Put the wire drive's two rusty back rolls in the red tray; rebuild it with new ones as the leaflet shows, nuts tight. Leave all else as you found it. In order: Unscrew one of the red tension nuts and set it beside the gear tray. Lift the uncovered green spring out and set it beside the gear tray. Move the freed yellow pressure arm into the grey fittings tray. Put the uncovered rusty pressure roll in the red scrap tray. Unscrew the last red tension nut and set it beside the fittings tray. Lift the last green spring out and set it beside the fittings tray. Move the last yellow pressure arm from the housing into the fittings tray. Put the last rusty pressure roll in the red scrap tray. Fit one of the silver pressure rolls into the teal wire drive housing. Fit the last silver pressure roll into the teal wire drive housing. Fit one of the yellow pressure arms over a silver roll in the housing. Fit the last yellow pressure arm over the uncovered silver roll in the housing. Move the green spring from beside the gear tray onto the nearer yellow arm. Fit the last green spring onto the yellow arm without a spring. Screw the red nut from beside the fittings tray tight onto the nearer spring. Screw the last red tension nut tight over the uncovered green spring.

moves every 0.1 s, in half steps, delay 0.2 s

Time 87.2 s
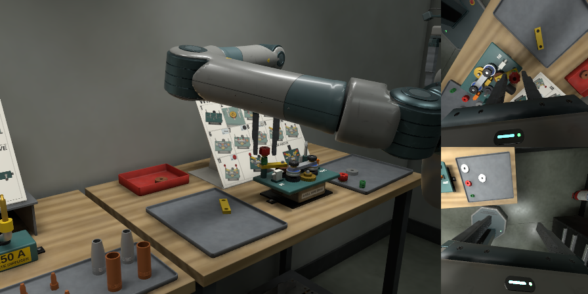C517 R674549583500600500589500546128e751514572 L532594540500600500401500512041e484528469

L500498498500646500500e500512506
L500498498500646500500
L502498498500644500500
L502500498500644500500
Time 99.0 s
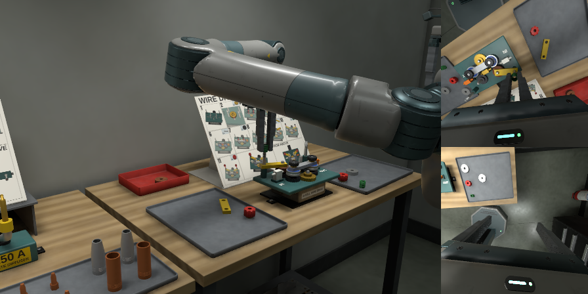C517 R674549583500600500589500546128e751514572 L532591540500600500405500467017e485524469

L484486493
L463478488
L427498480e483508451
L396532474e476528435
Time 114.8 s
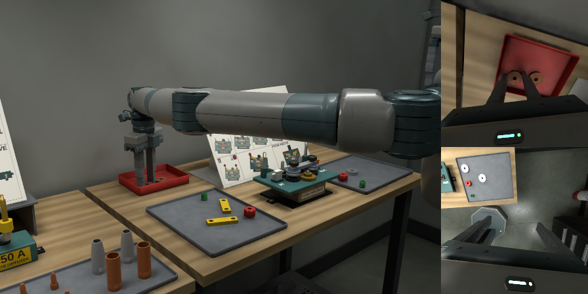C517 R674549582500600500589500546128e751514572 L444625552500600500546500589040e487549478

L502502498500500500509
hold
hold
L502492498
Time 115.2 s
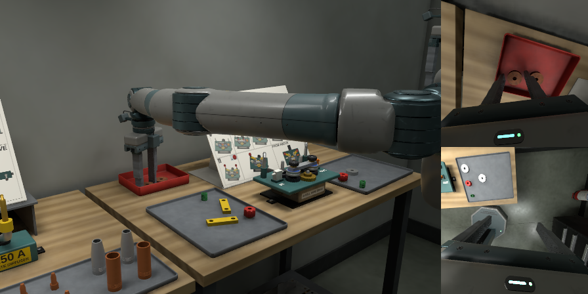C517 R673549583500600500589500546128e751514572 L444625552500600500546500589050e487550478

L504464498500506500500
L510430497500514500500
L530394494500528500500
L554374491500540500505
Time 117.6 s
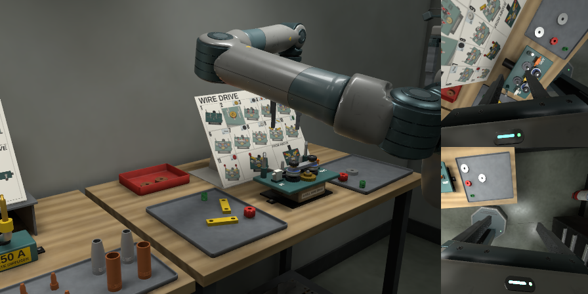C517 R674549583500600500589500546128e751514572 L552580563499600500598500479060e498522494

L622570571e590538599
L606588572e587548589
L586608565
L567624558
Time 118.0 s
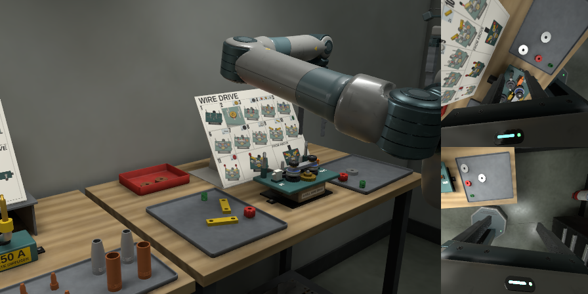C517 R674549583500600500589500546128e751514572 L574590575500600499598500479056e513525512

L546628541
L528620528
L513598513
L504572506
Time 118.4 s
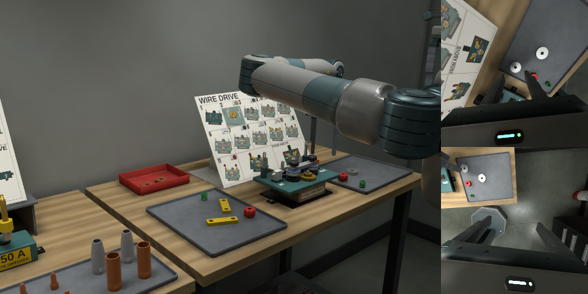C517 R674549583500600500589500546128e751514572 L585609584500600499598500479056e525536523

L500542500
hold
hold
hold
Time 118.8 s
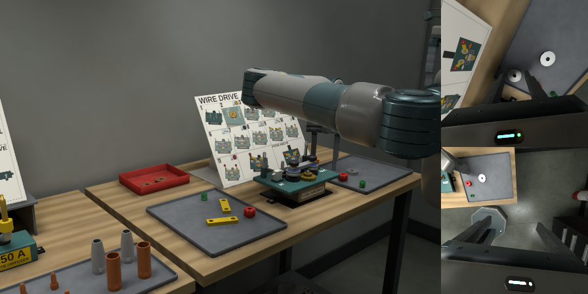C517 R674549583500600500589500546128e751514572 L586621585500600499598500479056e527544525

hold
L498512498
L498522498
L498522498
L500512498500500500460
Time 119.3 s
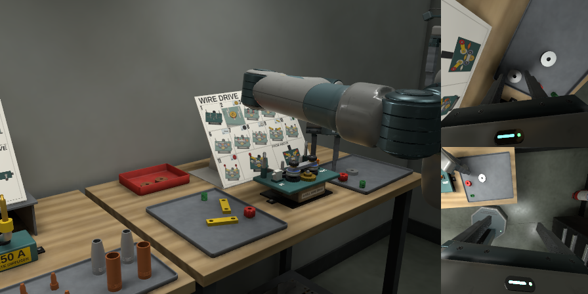C517 R674549583500600500589500546128e751514572 L586622585500600500598500479056e527545525

L500504498500500500460
L500500496500500500460
L500500496500500500490
L500494496500498500490
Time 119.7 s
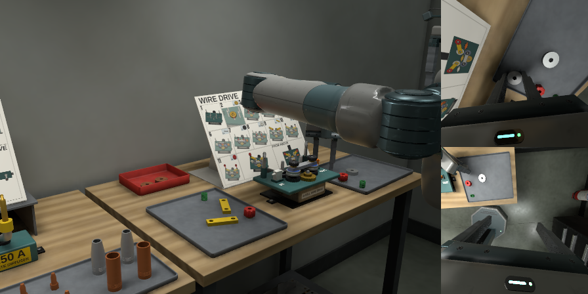C517 R674549583500600500589500546128e751514572 L586625586500600500598500479039e527547525

L498468496500488500490
L498434494500476500500
L491394490502462500500
L485368483500452500500
L472356470500446500500
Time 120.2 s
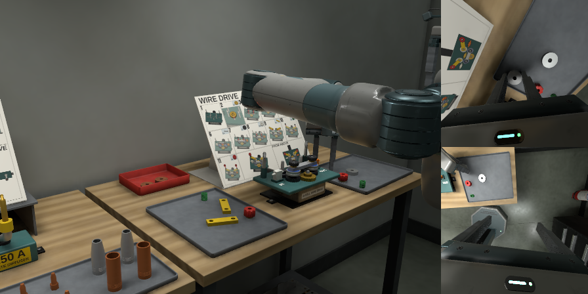C517 R674550583500600500589500546128e751514572 L586621585500600500599500484039e526544525

L461358454498444500500e464414462
L444378435498444500500e447420445
L429400418498442500500
L414442401498442500500
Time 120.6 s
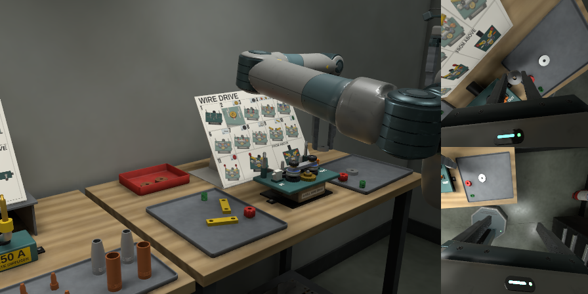C517 R674549583500600500589500546128e751514572 L582599582500600500599500513039e522531520

L408480393500444500500
L416520403500448500500
L431546422498456500500
L457556448498468500500
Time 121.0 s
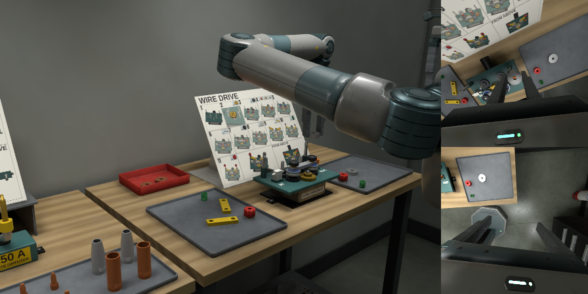C517 R674549583500600500589500546128e751514572 L570587567500600501590500544039e509523507

L476550471498480500500
L491532486500488500500
hold
hold
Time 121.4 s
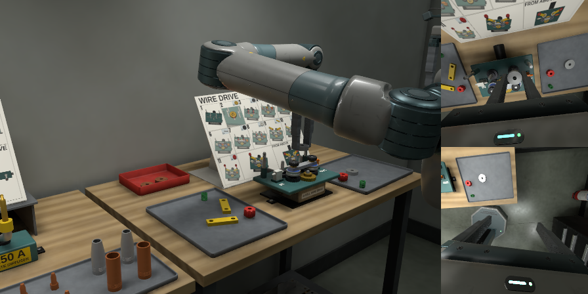C517 R674549583500600500589500546128e751514572 L561595558500600500579500562039e500527498

hold
hold
L498500498
L498504498
L498510498
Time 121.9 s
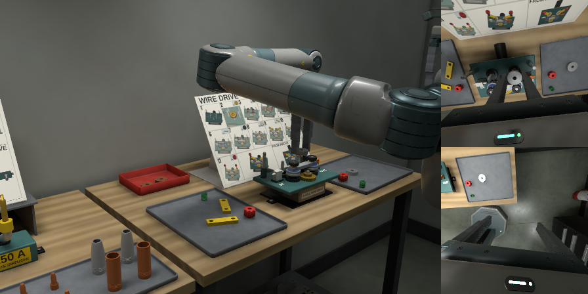C517 R674549583500600500589500546128e751514572 L560597557500600500577500564039e499528498

L500518496
L500528496e500514504
L500536496e500518504
L500536498e500518504
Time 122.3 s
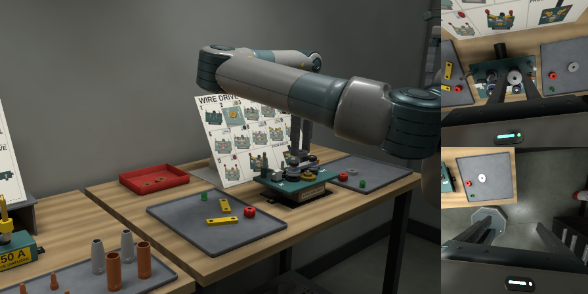C517 R674549583500600500589500546128e751514572 L560599557500600500577500564039e499529498

L500532498
L500520498
hold
hold
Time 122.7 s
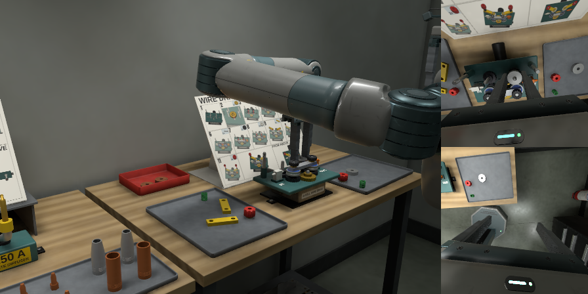C517 R674549583500600500589500546128e751514572 L560605557500600500577500564039e499532498

hold
L500500496500500500514
L500500496500500500510
hold
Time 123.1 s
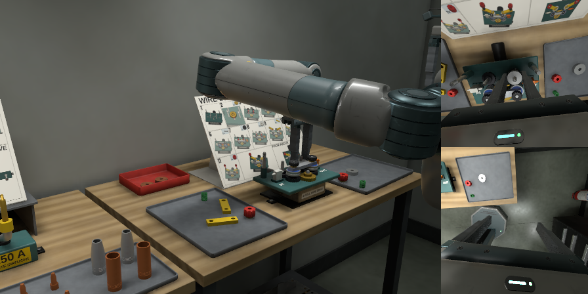C517 R674549583500600500589500546128e751514572 L560606557500600500577500564040e499533498

hold
L500480498
L500446498
L508410504
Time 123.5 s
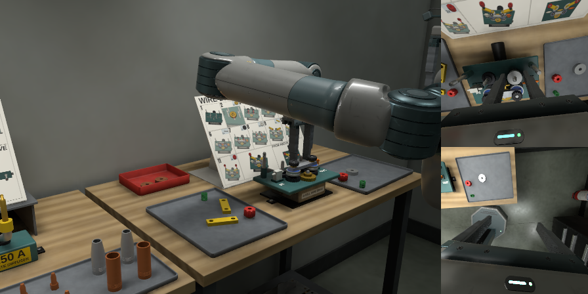C517 R674549583500600500589500546128e751514572 L560607557500600500577500564049e499533498

L523386513500500500505
L552398531500500500503
L583434551e570458570
L608482566e589482591
